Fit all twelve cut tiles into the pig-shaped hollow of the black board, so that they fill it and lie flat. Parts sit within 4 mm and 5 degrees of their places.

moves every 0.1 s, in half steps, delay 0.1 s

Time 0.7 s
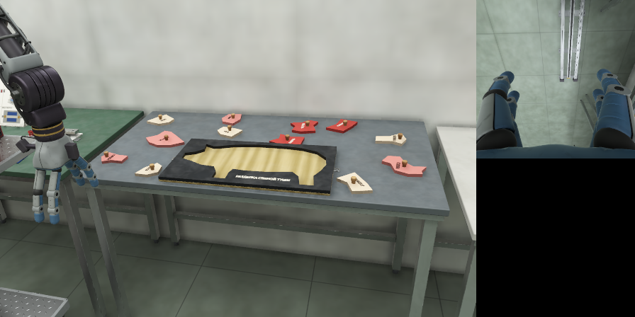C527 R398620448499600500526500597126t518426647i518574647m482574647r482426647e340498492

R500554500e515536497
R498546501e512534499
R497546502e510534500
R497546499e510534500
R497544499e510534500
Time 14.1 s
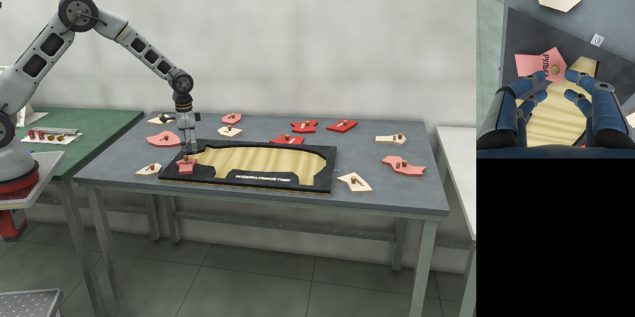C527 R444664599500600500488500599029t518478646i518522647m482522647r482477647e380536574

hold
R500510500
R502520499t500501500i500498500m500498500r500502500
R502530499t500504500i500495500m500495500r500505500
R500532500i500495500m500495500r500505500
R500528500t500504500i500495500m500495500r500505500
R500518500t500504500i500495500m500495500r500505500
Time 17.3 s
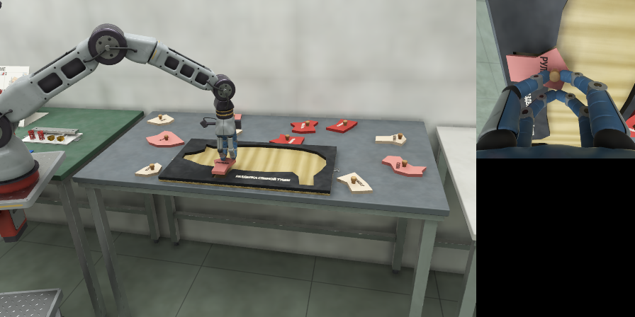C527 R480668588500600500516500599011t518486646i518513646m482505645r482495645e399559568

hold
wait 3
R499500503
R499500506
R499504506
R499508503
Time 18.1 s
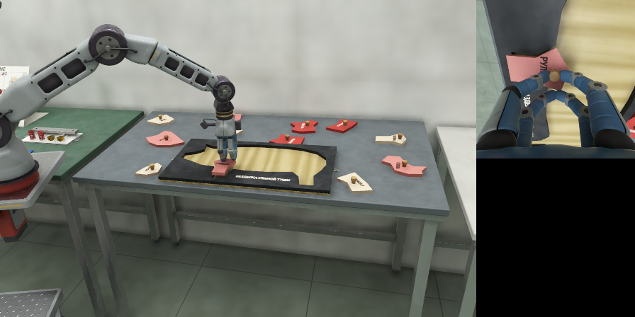C527 R480669588501600500516500599011t518486646i518513646m482505645r482495645e400560568

R500512500
R500512500
R500512500
R499512498
R499512498
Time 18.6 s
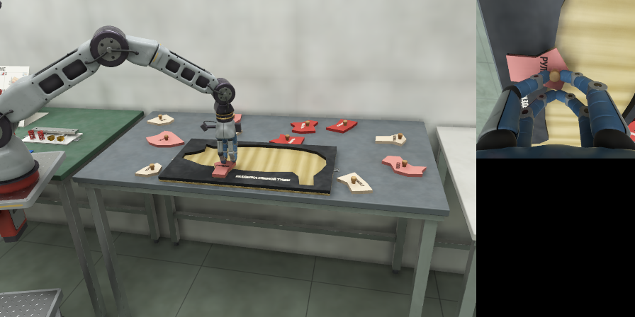C527 R480672589501600500516500599011t518486646i518513646m482505645r482495645e400561569

R498512497
R498512497500498500500
R498508497
hold
R500500500
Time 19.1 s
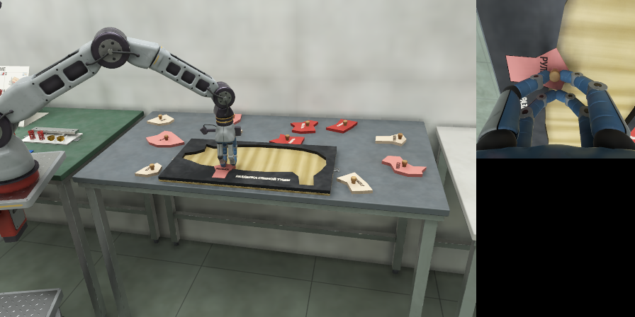C527 R480675588501600500515500599011t518486646i518513646m482505645r482495645e401562569

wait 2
R500500500t500513494i500480491m500483491r500517491
Rt500502499i500496499m500497499r500503499
Rt500499500i500501500m500501500r500499500
hold
Rt500500499
Rt500499500i500501500m500500499r500500499
Rt500497500i500502500m500502500r500498500
Ri500503500m500502500r500498500
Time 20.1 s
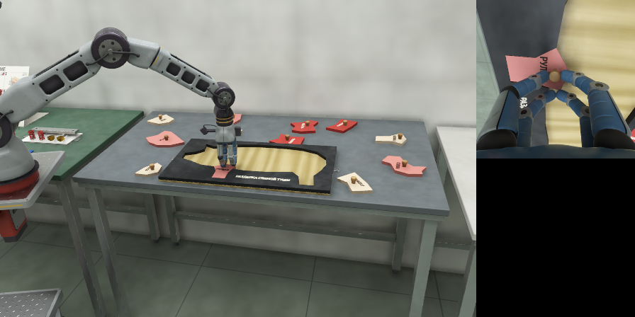C527 R480675588501600500515500599016t518483646i518515646m482507645r482493645e401562569

Rt500499500i500502500m500502500r500498500
Ri500501500m500506501r500494501
R500496500t500499500i500502500m500509501r500491501
R500488500t500495500i500505500m500512501r500488501
R500474500t500496500
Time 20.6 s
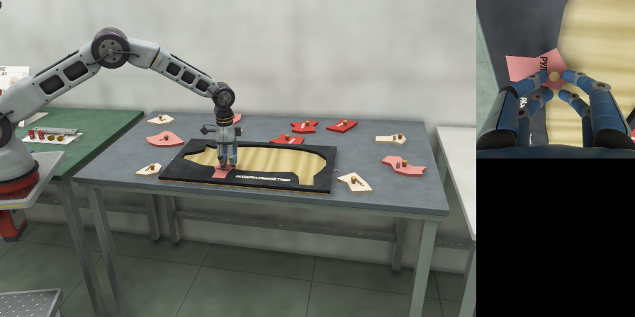C527 R480675588501600500515500599021t518481646i518518646m482513646r482487646e401562569

R497454499502502499500t500498500
R487446499502510499500
R463458499500526500500r500499500
R432482501501546502500
R397494498501572502500
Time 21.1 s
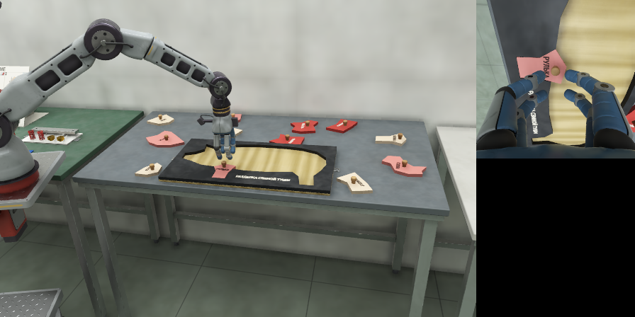C527 R477665588501600500523500597029t518477646i518522646m482522647r482478647e396554568

R374498497501588502500
R359500500501596502500
R356500502501598502500
R351500503501600502500
R353502505501598502500
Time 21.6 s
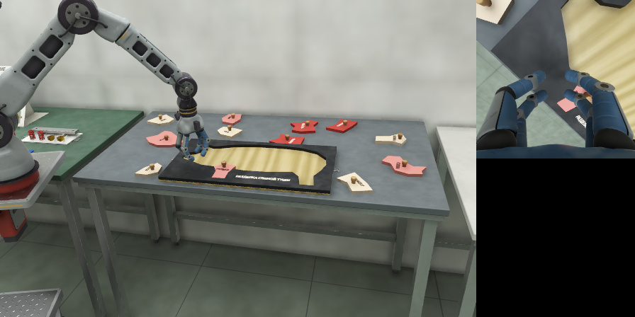C527 R446664588501600500582499557029t518477646i518523646m482522647r482478647e381534568

R352506507501598502500
R363512509501590502500
R389520508501574502500
R426524505501552502500
R462522504501528502500
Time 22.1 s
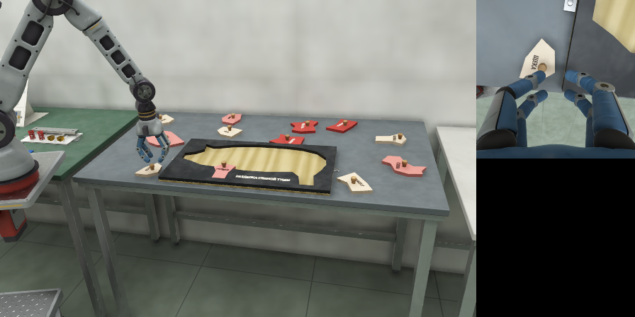C527 R412666589501600500599499483029t518477646i518523646m482522647r482478647e365522570

R487512502
R498506501
hold
hold
hold
hold
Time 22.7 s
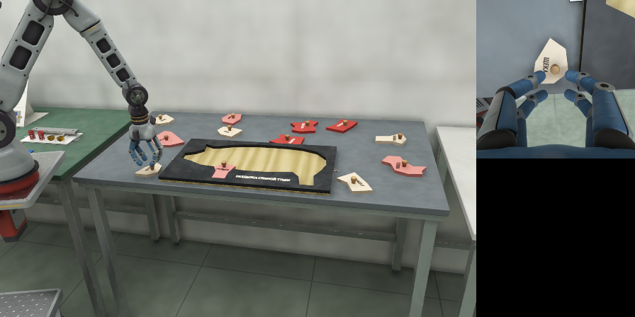C527 R407669590501600500596499471029t518477646i518523646m482522647r482478647e365523571

R500508500
R498518501t500501500i500499500m500498500r500502500
R498528501t500505500i500495500m500495500r500505500
R498530501
R500526500t500505500i500495500m500495500r500505500
R500518500t500505500i500495500m500495500r500505500
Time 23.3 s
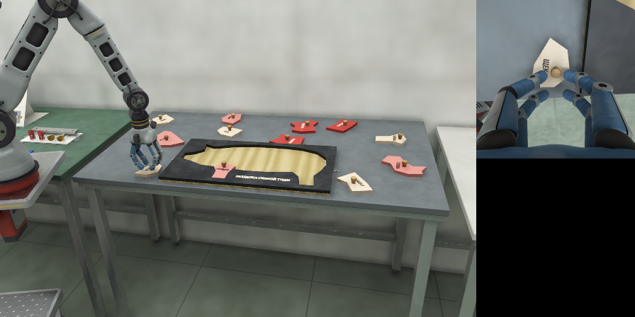C527 R407674590501600500596499471022t518481646i518519647m482519647r482481647e368525573

Rt500505500i500495500m500495500r500505500
Rt500505500i500495500m500495500r500505500
Rt500499500i500500499m500495500r500505500
Rm500495500r500505500
Rm500495500r500505500
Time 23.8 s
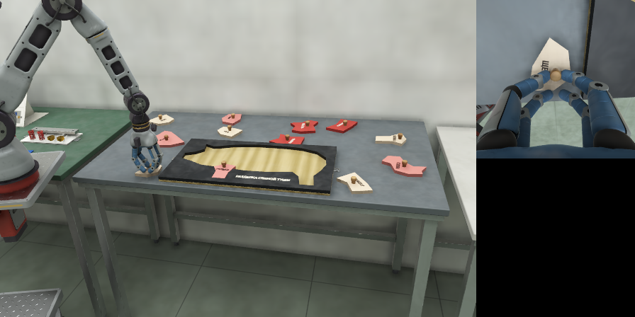C527 R407676590501600500596499471015t518485647i518516647m482512647r482488647e370527574

Rm500495500r500505500
Rt500504499i500496499m500495498r500505498
Rt500513495i500483494m500484492r500516492
Rt500521490i500472486m500474483r500526483
Rt500522489i500470484m500471481r500529481
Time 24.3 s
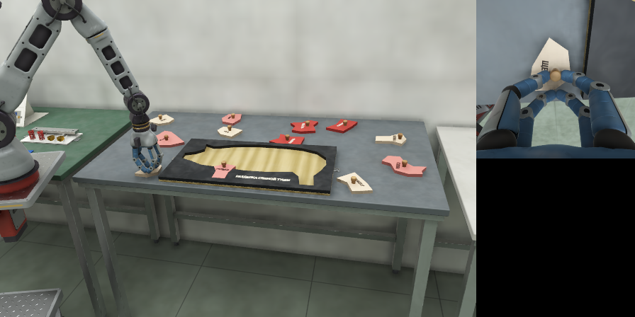C527 R407676590501600500596499471013t518486646i518515646m482506646r482494646e370527574

Rt500522489i500470484
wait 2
R500492500
R502478499
R508452502500494500500
R521434502500482500500
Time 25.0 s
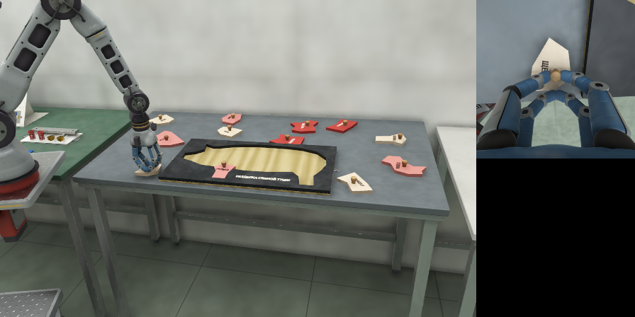C527 R407675590501600500596499471011t518487646i518514645m482505645r482495645e369526573

R549434508500456500500
R578452514500432500500
R600474521500414500500
R609490524500404500500
R613500527500398500500
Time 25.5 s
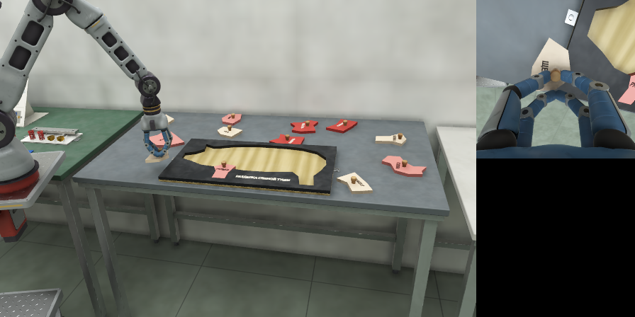C527 R421661593501600501599499513011t518487646i518514645m482505645r482495645e367523570

R615502530500398500500
R612500532500398500500
R608502533499398498500
R598510532499404498500
R586522530499416498500
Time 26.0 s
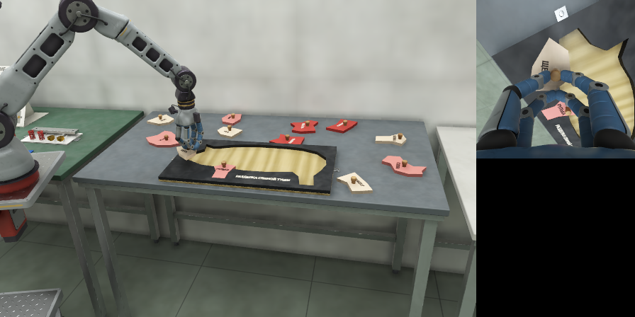C527 R449661600499600501553500585011t518487646i518514645m482505645r482495645e382537574

R559534522500440500500
R533540513502466499500
R513532505502486499500
R506520501
hold
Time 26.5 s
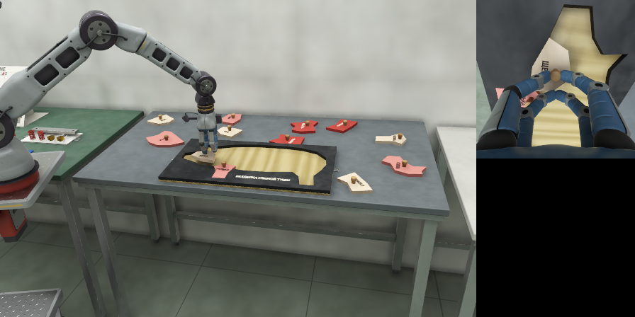C527 R462669605499600501510500600011t518487646i518514645m482505645r482495645e391551577

hold
hold
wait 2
R498500501
hold
R498502501
